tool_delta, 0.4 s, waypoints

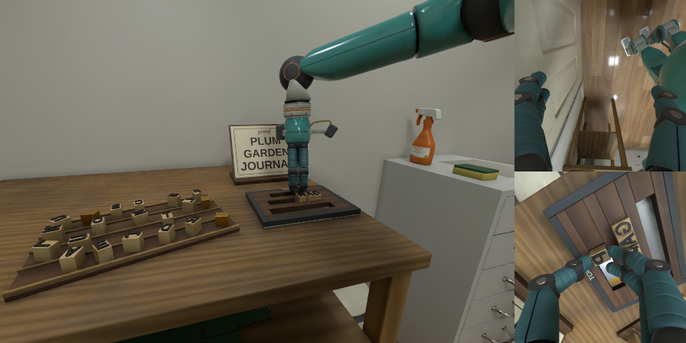R 92 164 474, 4 99 -9, -15 -9 -98, 16, tips 0 -17 145, 12 16 147, -12 15 146. L -301 -76 -274, -1 100 0, 96 1 27, 126, tips 0 75 145, 12 -74 147, -12 -74 147. Base. Head -46 16. Camera 199, 0 27 96, 100 0 0

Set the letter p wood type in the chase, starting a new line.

R503500500504498500486t500503499i500496498m500501501 L500500500500500498500 B500500500
